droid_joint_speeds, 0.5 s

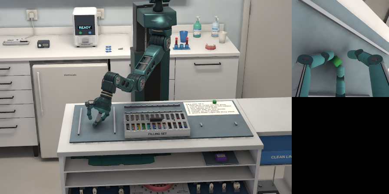R joints 44 59 62 -3 -88 141, 471 -477 31, -32 -32 -89, -93 29 23, 35, tips 0 -25 153, 23 14 152, -22 13 152. Torso joints 521. Base. Camera 2624 -856 1139, -87 26 -41, 29 96 0

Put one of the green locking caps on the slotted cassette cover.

[-0.27, -0.08, -0.15, -0.74, 0.20, -0.06, 0.76, 0.000, 0.000, 0.000, 0.000, 0.000, 0.000, 0.000, 0.000, 0.000, 0.000, 0.000, 0.000, 0.000]
